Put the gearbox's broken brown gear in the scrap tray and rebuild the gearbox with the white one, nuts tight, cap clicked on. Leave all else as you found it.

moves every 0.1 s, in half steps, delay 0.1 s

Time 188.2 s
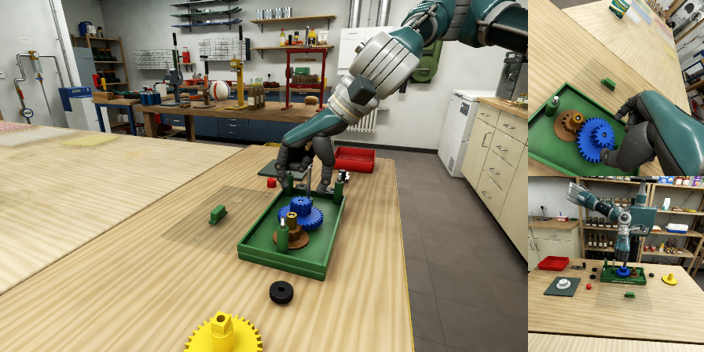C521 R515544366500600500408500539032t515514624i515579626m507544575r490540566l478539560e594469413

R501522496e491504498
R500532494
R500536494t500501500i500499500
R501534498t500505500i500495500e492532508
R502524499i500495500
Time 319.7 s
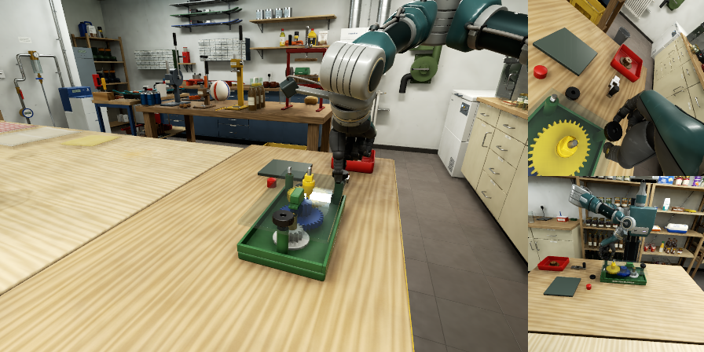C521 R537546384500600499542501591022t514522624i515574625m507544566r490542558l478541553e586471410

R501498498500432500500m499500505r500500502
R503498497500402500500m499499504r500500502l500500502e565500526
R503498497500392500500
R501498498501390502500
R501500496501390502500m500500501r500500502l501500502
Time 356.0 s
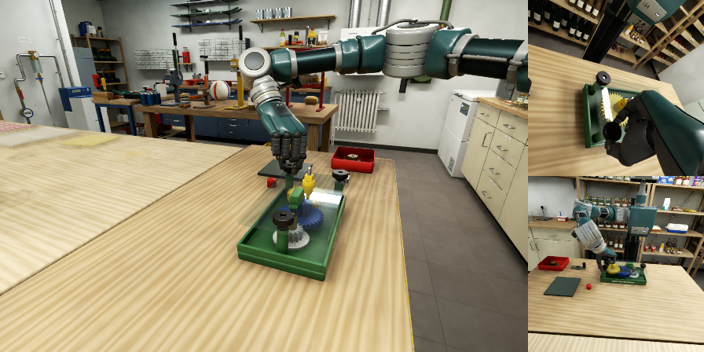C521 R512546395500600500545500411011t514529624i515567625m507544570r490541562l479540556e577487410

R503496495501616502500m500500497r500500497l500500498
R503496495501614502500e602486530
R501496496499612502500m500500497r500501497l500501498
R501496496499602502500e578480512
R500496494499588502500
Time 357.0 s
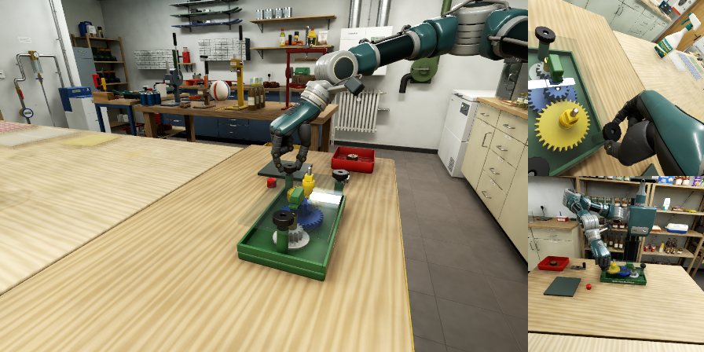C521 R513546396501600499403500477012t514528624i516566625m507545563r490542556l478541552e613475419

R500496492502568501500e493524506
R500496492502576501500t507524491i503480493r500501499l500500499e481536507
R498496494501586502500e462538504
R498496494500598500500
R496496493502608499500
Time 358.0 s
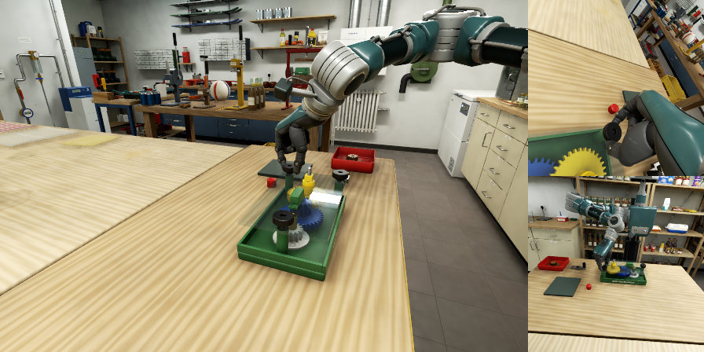C521 R513546396500600499448501585012t513529624i516566625m507545563r490543555l478542551e596480416

R495494495500542500500t509524492i502479493
R495494495502550501500e455490481
R497494497502550501500
R497494497502550499500t511524492
R497494497502550499500
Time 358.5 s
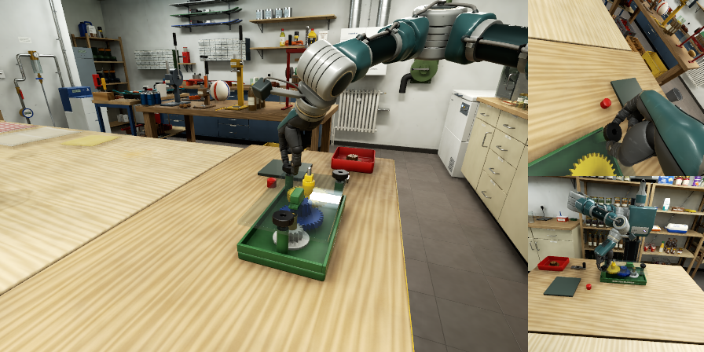C521 R513546395500600499479501598012t512529624i515566625m507545563r490543555l478542551e587479413

R497494497500550500500e461498479
R497494497500548500500
R497494497502530499500t514524492
hold
Rt517524492
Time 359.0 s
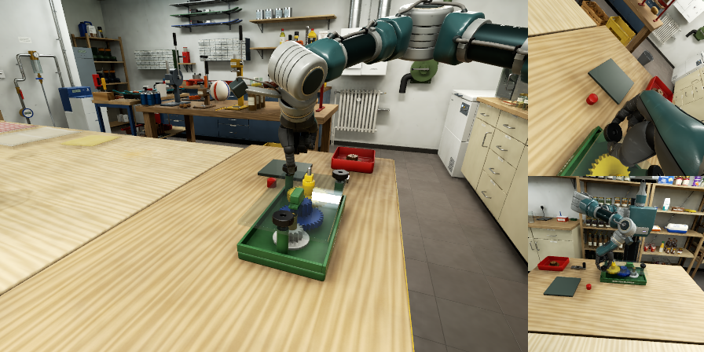C521 R512546395500600499519501598012t509529623i516566625m507545563r490543555l478542551e578479409

hold
Rt513519495i501484496
Rt504506499i500495499
R499492496t500499500i500501500
Rt500499500
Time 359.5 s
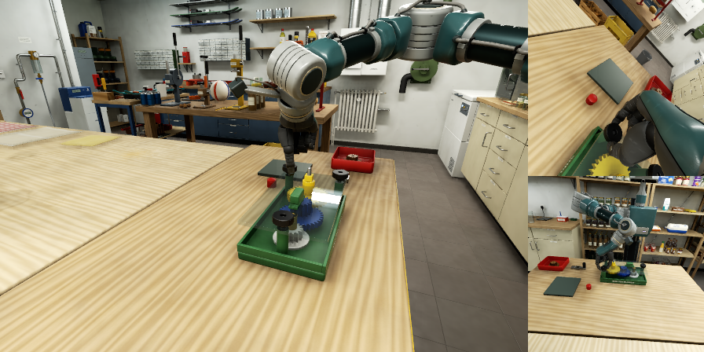C521 R512546396500600499519500598013t509528624i516567625m507545563r490543555l478542551e578479408

Rt500498500i500501500
R501494498t500498500i500501500
R501492498t501493500i500505500m500499502r500499502l500499501
R501482498t504492500i500509499m500499506
R501470498i499507500m500498507r500499505l500499504
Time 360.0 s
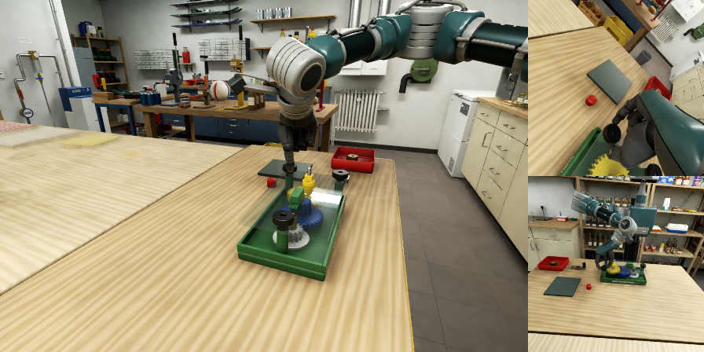C521 R512544395500600500520500598020t509523624i516572625m507544564r490542556l478541551e578478408

R501462498t504497500i499502500m500499507r500499504l501499503e505472495
R501462498m500500506r500499506l501499506e506462490
R501476498t502499501i500499500r500499505l501500503e504474493
R501492498r500499505l500500503
Rr500500502l500500502
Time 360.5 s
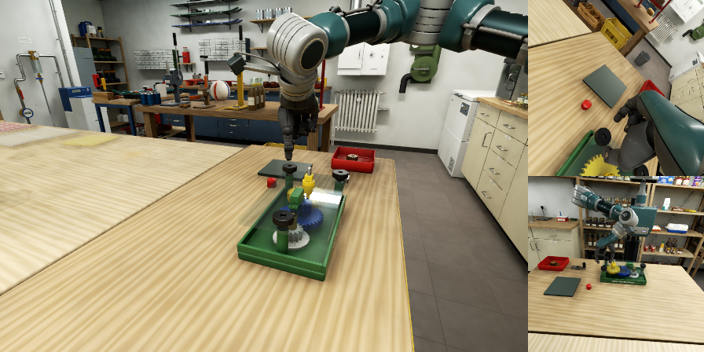C521 R512536395500600500520500598027t514518624i515576625m507543574r490540564l478540557e579472407

Rr500500501
hold
Rt500497500i501505501m499500504
Rt500488501i503515502m498504522
Rt500478500i505520501m498527543
Rt501475498i504522498m500552545
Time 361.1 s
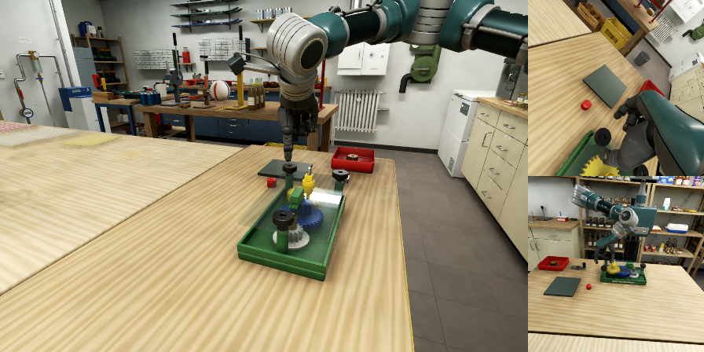C521 R512536395500600500520500598040t515510625i517586627m505544588r490540566l478539559e579472407

Rt501482497i505515497m501553528l501500501
Ri504509498m501539508
Rt500496499m501518500
hold
hold
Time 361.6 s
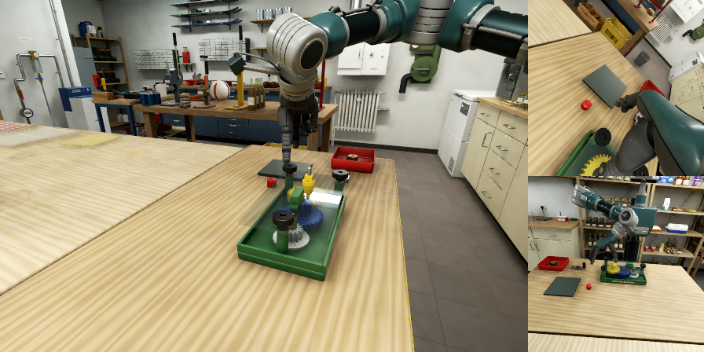C521 R512536395500600500520500598096t515488623i523606624m506605625r490540566l479539560e579472407

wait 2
R517504510500484500500t500505501i500499500m500499500
R538512525501464502500t500512502i500494501m500493500
R561520541501446502500t500517501i500488501m500488500
R576526552500434500500t500514501i500486501m500488500
R581528555500430500500t500511500i500488500m500488500e658548546
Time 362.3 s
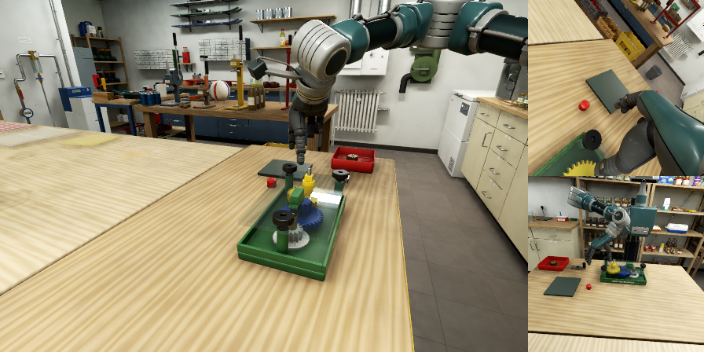C521 R519539401500600500496500600086t515498625i523599625m506599625r490540566l479539560e593474414

R581528555500428500500t500511500i500489500m500488500e672560530
R578528551501428502500t500507500i500490500m500488500
R578528551501428502500t500506500i500489500m500488500
R571524549500428500500i500496500m500495500
R562520543500432500500t500503500i500496500m500495500
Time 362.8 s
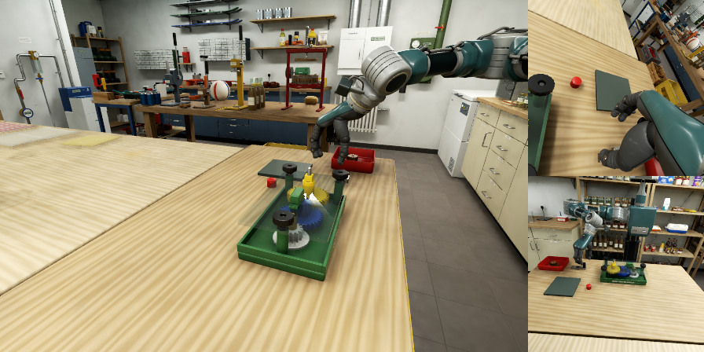C521 R541547416500600499434500575052t515513625i523580626m506580625r490540566l479539560e638493420

R549516534502444501500t500503500m500498500
R535512524502460501500t500501500
R520506511502480499500t500509499i500494499m500495499r500500499l500500498
Rt500501500i500499500m500499500r500500501l500499500
Rm500501500
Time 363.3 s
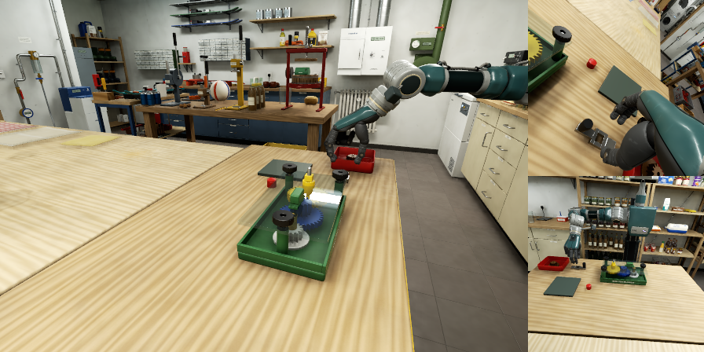C521 R553551425499600500408500540042t515518625i523575626m506575625r490540566l479539559e658505413

R501498498500500500500r500500501l500500501
R501498498t500499500
hold
R501502496
R501518496
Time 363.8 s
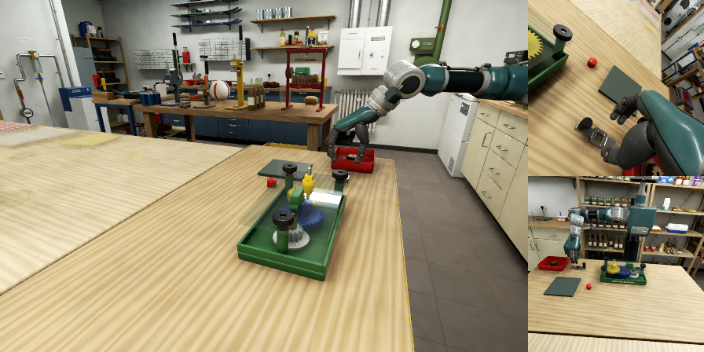C521 R553551425500600500408500539043t515518625i523575626m506576625r490540566l479539560e658505413

R500534494
R501544496
R501544496t500503500i500496500m500497500
R501538498t500506500i500494500m500495500
R501526498i500494500
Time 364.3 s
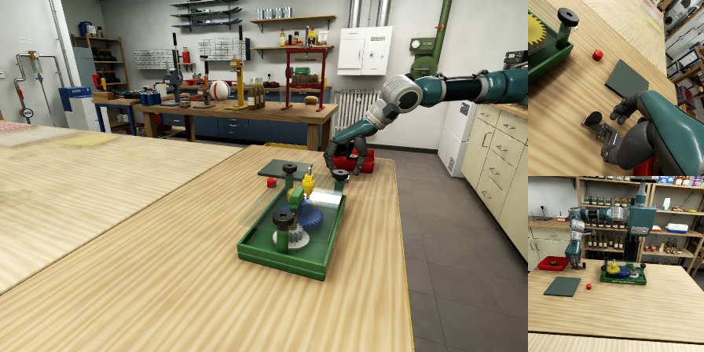C521 R553561425500600500408500539042t515518625i523574626m506576625r490540566l479539560e658505413

Rt500505500i500494500m500495500
R501502498t500504500i500499500m500495500
Rt500504500m500495500
R501500498t500505500m500495500
Rt500506499i500496499m500498499
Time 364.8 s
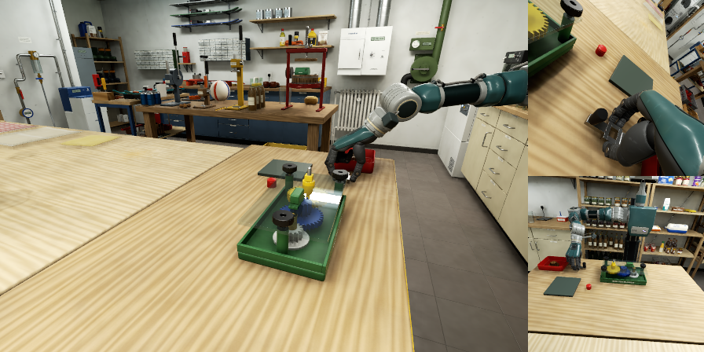C521 R553564424500600500408500539029t515525625i523569626m506568625r490540566l479539560e658505413

Rt501518495i499489498m500492497r500500497l500500498
Rt503530489i498484495m500487494l501500497
Rt503533486i498483494m499485493r500500497
Rt503534486i498482494m499483493r500500497l501501497
R499496498r500500497
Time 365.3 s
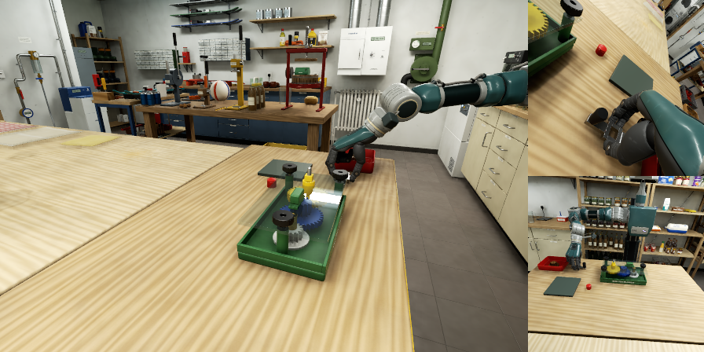C521 R553564424500600500408500539024t515527624i523566625m507567625r490540564l479539557e658505413

R499490498t503533487r500500497l500500498
R498468494r500500497l500500498
R494446487
R481426468t504533486r500501497l500501498
R465418447500498500500
